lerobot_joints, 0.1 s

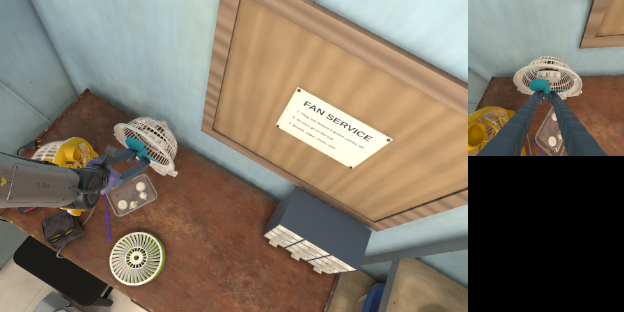R joints 0 47 116 -24 -17 -149, 869 54 881, 53 12 -84, -5 -98 -17, 19. Torso joints 248. Camera 586 -291 1886, 43 6 -90, 48 -86 16
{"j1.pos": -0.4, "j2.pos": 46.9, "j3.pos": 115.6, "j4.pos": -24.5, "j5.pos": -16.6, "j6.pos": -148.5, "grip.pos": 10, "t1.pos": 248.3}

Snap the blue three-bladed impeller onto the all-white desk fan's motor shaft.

{"j1.pos": -0.4, "j2.pos": 47.0, "j3.pos": 115.1, "j4.pos": -25.1, "j5.pos": -16.2, "j6.pos": -147.9, "grip.pos": 0, "t1.pos": 248.3}
